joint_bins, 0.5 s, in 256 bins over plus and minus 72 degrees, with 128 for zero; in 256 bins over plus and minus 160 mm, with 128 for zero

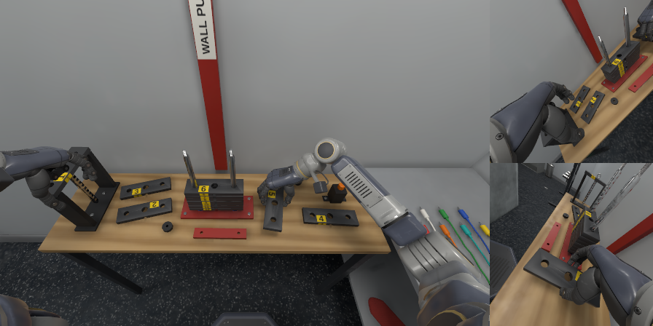R joints 41 51 -70 79 84 -80 -51, 470 -95 844, -15 6 -99, 16 99 3, 49, tips 15 15 125, 24 78 125, 6 78 126, -11 43 56, -22 42 51. L joints 107 99 -77 116 107 -60 -4, 372 366 1052, 0 0 -100, -97 26 0, 63, tips 15 -7 124, 24 -85 126, 6 -85 126, -10 -41 66, -21 -39 59. Torso joints 562. Base. Head 0 48. Camera 113 1 1422, 67 0 -74, 0 -100 0

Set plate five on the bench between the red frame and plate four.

132 119 119 121 126 128 105 90 128 128 128 128 128 128 128 128 128 128 128 128 128 128 128 128 128 128 128 128 128 128 167 128 128 128 128 128 128 128 128 128 128 128 128 128 128 128 129 128 128 128 128 128
